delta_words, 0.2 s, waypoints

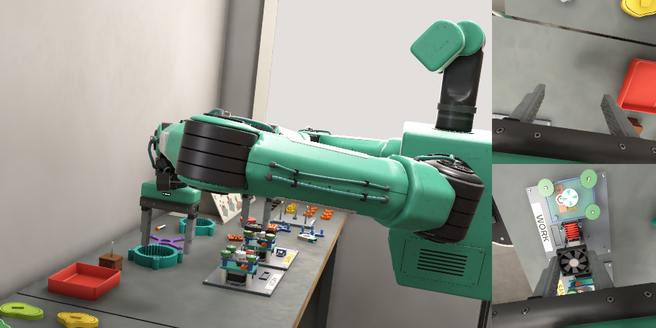R 60 365 1421, 0 100 0, -97 0 26, 39. L -123 364 1191, 0 100 0, -97 0 26, 80. Base. Camera 493, 2 15 99, 99 -10 0

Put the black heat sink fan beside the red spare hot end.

R left 6 down 15 near 18 tipaway 0 close 4 L right 0 B500500500
